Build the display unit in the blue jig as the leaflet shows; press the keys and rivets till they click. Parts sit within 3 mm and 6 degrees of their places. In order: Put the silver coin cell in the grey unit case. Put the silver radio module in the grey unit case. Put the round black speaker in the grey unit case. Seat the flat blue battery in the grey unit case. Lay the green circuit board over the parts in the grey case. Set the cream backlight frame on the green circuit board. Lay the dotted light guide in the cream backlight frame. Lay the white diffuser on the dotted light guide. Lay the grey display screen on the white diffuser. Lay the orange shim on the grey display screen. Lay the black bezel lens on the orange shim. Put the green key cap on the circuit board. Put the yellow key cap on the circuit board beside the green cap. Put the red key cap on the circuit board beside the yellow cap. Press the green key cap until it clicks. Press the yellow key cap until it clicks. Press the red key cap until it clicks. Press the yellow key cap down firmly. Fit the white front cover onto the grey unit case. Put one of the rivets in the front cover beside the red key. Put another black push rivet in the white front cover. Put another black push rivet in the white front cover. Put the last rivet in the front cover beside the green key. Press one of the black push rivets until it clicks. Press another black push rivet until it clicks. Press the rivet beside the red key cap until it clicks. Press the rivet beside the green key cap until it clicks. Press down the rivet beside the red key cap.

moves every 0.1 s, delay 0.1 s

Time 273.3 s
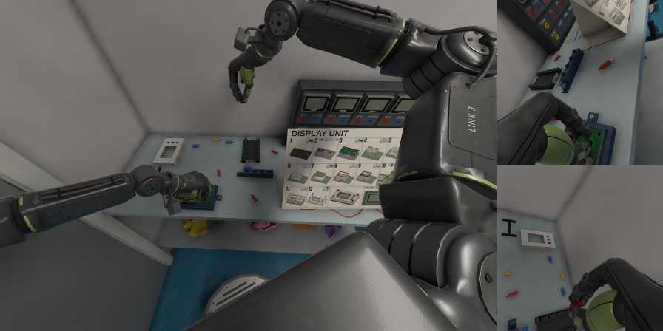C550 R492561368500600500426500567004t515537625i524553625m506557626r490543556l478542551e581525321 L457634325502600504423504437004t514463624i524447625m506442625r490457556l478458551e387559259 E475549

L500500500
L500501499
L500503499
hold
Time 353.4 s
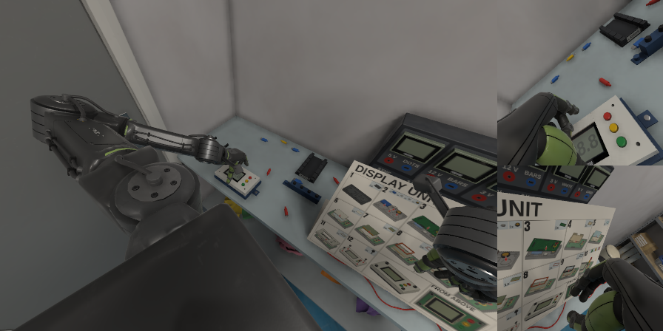C549 R590597264500600500600500494019t515530624i524564625m506564625r490541566l478539559e608527207 L488630356500600504438503422072t515512623i516398625m505454586r490460566l479461560e405548320 E553549

Li499497499m500501494
hold
Lt500501500
L502499499t500490501i500506501
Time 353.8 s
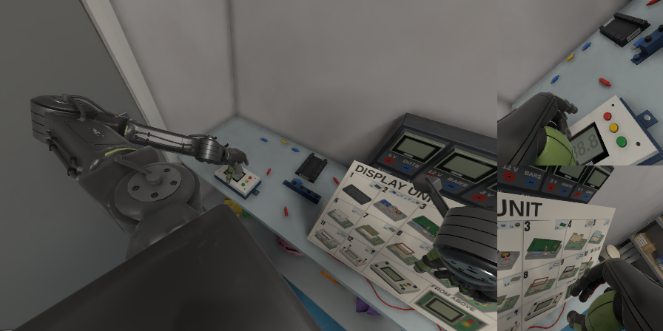C549 R590597264500600500600500494019t515530624i524564625m506564625r490541566l478539559e608527207 L488630356500600504438503422072t515512623i515395624m506456575r490460566l479461560e405548320 E553549

L511496498500501500500t500484500i500511501
L523494496500504500500t500485499i500513501
L538496494500509500500t500489494i500513494
L548498493500514500500t501488487i500513487
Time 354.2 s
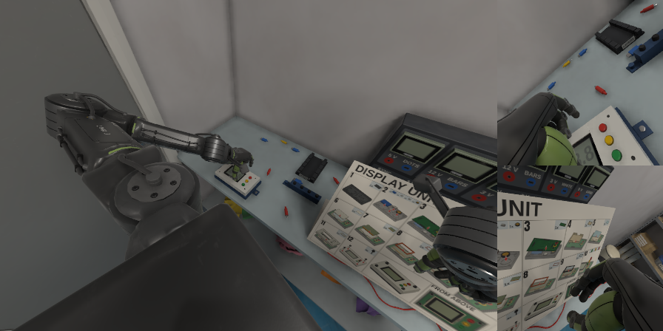C549 R590597264500600500600500494019t515530624i524564625m506564625r490541566l478539559e609527207 L498629354501600504433503426048t515495622i515410624m506456575r490460566l479461560e411550327 E553549

L553499493500516499500t501489485i501512483
L553499492499517499500t501489488i501510488
L553499491499517499500t501488494i501510495
L552499491500517499500i501510499
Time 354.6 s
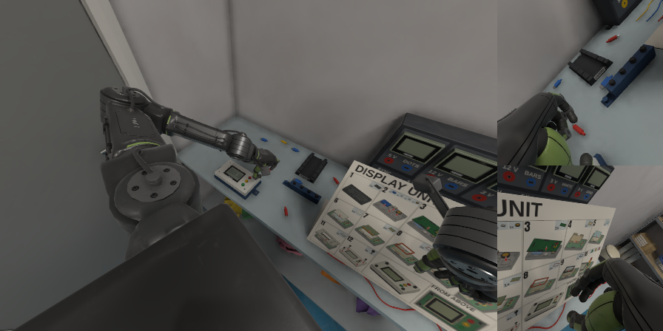C549 R590597264500600500600500494019t515530624i524564625m506564625r490541566l478539559e608527206 L521629351502600502416503446025t517481607i516425608m506456575r490460566l479461560e428553341 E553549

L552498492500516498500i500501499e544501523
L549499493500515499500t500499499i501502499m500500498r500500499l500500499
L537503494500510499500t500496500i500505500m500501500r499500500l501500500
L524508495500504499500t500498500i500505500
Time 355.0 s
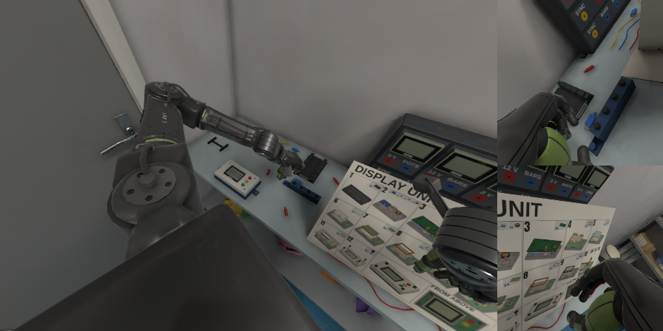C549 R590597264500600500600500494019t515530624i524564625m506564625r490541566l478539559e608527207 L542630348504600501407504465017t517474606i517431607m506456573r490460566l479461559e447554350 E553549

L511505497i500505500m500500501l500500501
Lt500498500
L499499499r501500500
Lt500501499
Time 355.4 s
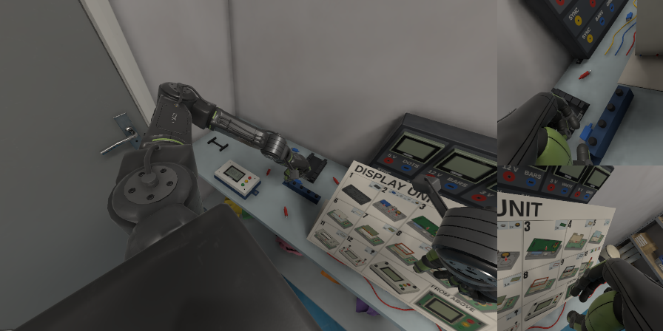C549 R590597264500600500600500494019t515530624i524564625m506564625r490541566l478539559e608527207 L545632348504600501406504465011t517471607i517435608m506457574r490460566l478461560e450555350 E553549

Lt500499500i500501500
Lt501498499i501503499m500500499r500500499l501500499
Lt501494498i501507497m500500497r500500497l501500497
Lt500499500i500502500m501500500r499500500l500500499
Lt500501501i499498501m500500501r500500501l500500501
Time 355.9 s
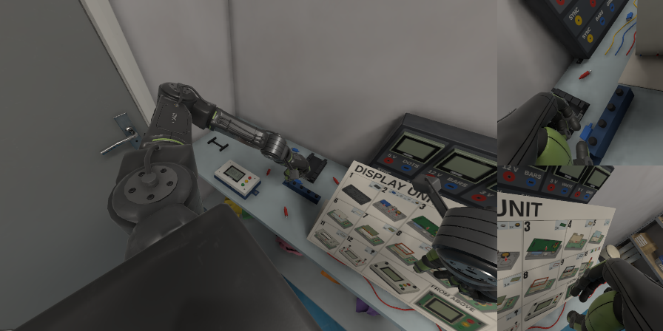C549 R590597264500600500600500494019t515530624i524564625m506564625r490541566l478539559e608527207 L545632348504600501406504465005t518468605i518439606m506457572r490460564l479461558e450555350 E553549

hold
hold
L500505499
L501511499
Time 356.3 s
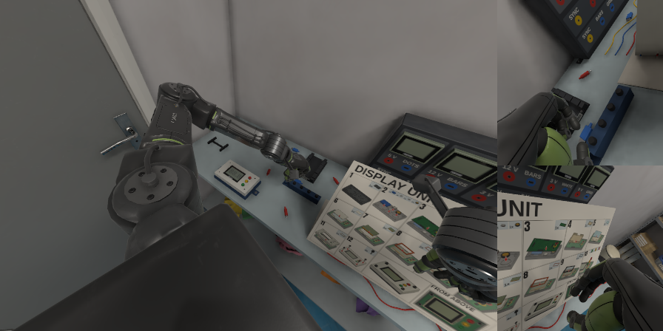C549 R590597264500600500600500494019t515530624i524564625m506564625r490541566l478539559e608527207 L545632348504600501406504465010t518470606i518436608m506457574r490460566l479461560e450555350 E553549

L501513498
L500513498
L500511499
L500508499
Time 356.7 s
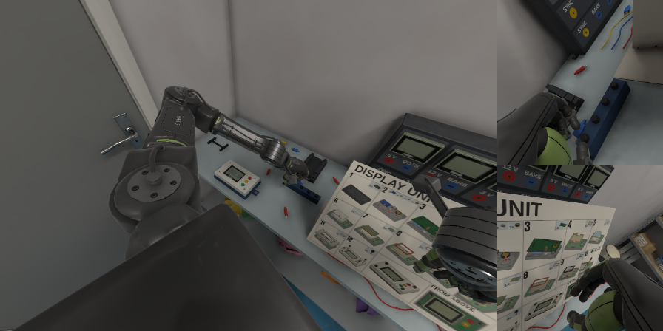C549 R590597264500600500600500494019t515530624i524564625m506564625r490541566l478539559e608527207 L545639348504600501406504465010t518470606i518436608m506457574r490460566l479461560e452558351 E553549

hold
hold
L500499499t500495500i501505500
hold
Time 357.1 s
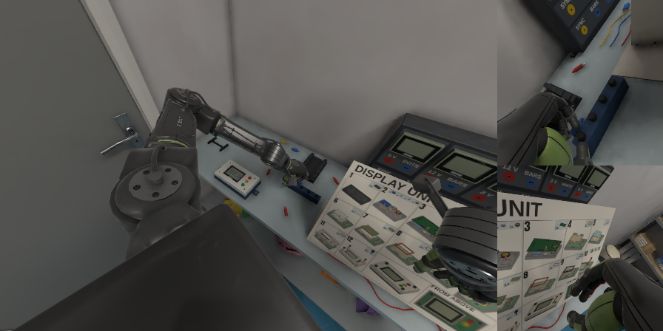C549 R590597264500600500600500494019t515530624i524564625m506564625r490541566l478539559e608527207 L545640348504600501406504465009t518470606i518436608m506457574r490460566l479461560e453559351 E553549

hold
Li500505500
Lt500504500i500503500
Lt500501499i500502499r500500499l500500499
Lt501497498i501503498m500500497r500500497l500500497
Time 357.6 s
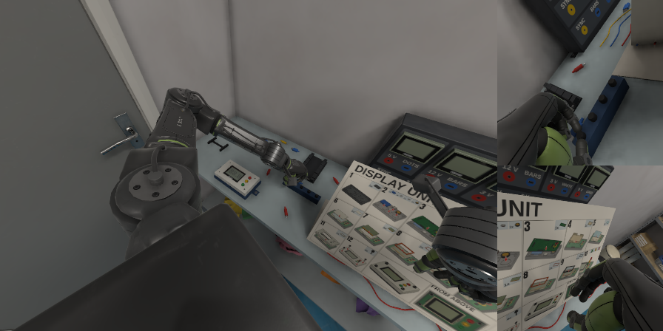C549 R590597264500600500600500494019t515530624i524564625m506564625r490541566l478539559e608527207 L545640348504600501406504465004t517468606i518442608m506457574r490460566l479461560e453559351 E553549

Lt501494497i501505496
Li501505497m500500497r500500497l501500497
Lt500494498i501507497m500500497r500500497l501499498
Lt500496499i501505498m500500497l501499498
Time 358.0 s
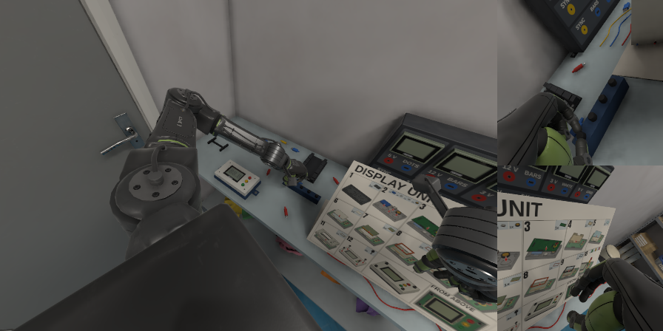C549 R590597264500600500600500494019t515530624i524564625m506564625r490541566l478539559e608527207 L545640348504600501406504465002t518466605i519442607m506457571r490460563l479461556e453559351 E553549

Lt499498500i500503499m500500497r500500497l500500498
L500498498m500500497r500500497l500500498
L500494499t500499499r499499498
L500489499m500499498l500499499
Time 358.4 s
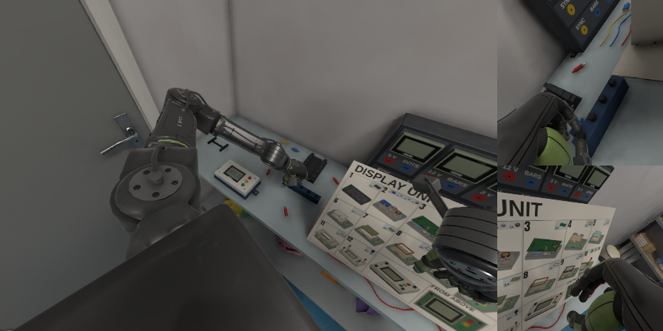C549 R590597264500600500600500494019t515530624i524564625m506564625r490541566l478539559e608527207 L545640348504600501406504465002t517466606i518442607m506457567r491460559l479460554e452558351 E553549

L500481499r499498499
L500476499
L500476498
L499480499e497489500
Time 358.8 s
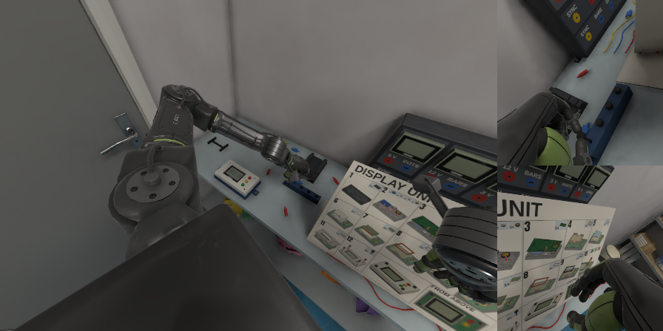C549 R590597264500600500600500494019t515530624i524564625m506564625r490541566l478539559e608527207 L545633348504600501406505465002t518466606i518442607m506456565r490458558l478459553e451556350 E553549

L500488499e500494500
L500495499e501499500
hold
hold
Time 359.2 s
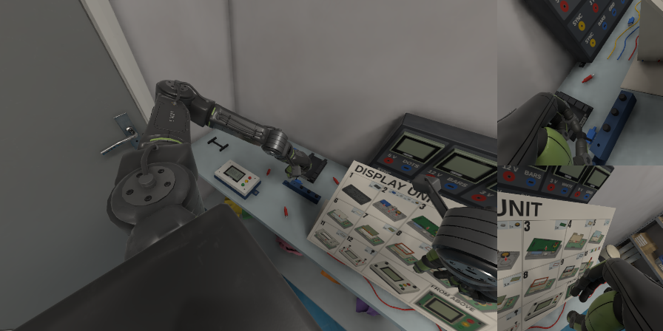C549 R590597264500600500600500494019t515530624i524564625m506564625r490541566l478539559e608527207 L545628348504600501406504465003t518466606i518442607m506456565r490458558l478459553e449553350 E553549

L490499500501501500500
L479499501
L467499503501502499500
L458499504502503499500
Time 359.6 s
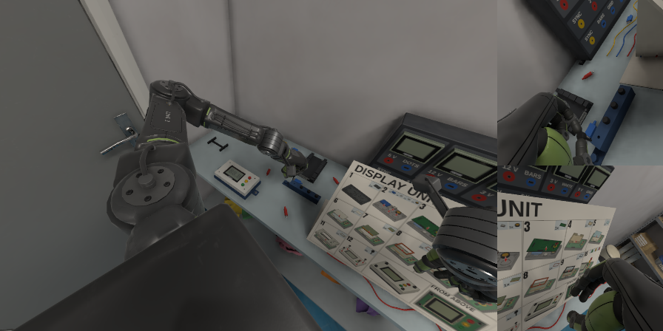C549 R590597264500600500600500494019t515530624i524564625m506564625r490541566l478539559e608527207 L539628349504600502406505466003t518466606i518442607m506456565r490458558l478459553e440553347 E553549

L453500504502503499500
L453500504502503499500
L454500504502502500500
L457500504502502500500
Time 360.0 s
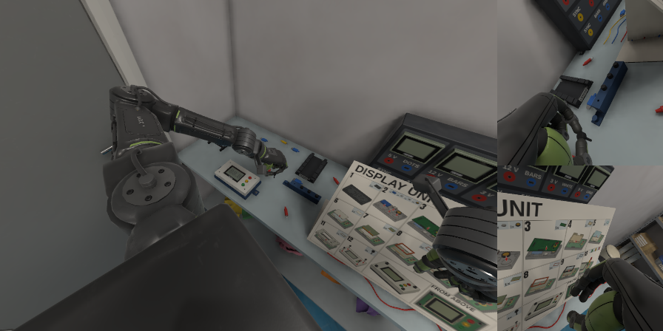C549 R590597264500600500600500494019t515530624i524564625m506564625r490541566l478539559e608527207 L521628351506600505405507470003t518466606i518442607m506456565r490458558l478459553e425552339 E553549

L466500504501502499500
L477500503501502500500
L489499501
L496499499
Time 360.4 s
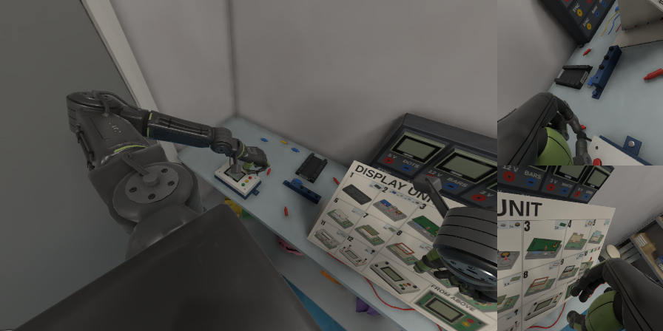C549 R590597264500600500600500494019t515530624i524564625m506564625r490541566l478539559e609527207 L506629354507600507404508473003t518466606i518442607m506456565r490458558l478459553e412550328 E553549

hold
hold
L501502498499500501500
L501505498498500501500
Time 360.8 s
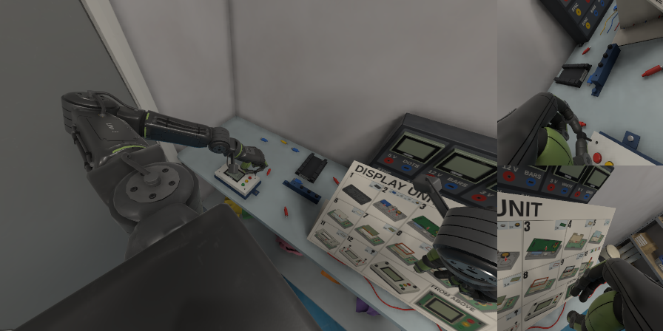C549 R590597264500600500600500494019t515530624i524564625m506564625r490541566l478539559e608527207 L505629353506600507404508474003t518466606i518442607m506456565r490458558l478459553e412550328 E553549

L500507498498500501500
L500506498498500502500
L500504499
L501502500
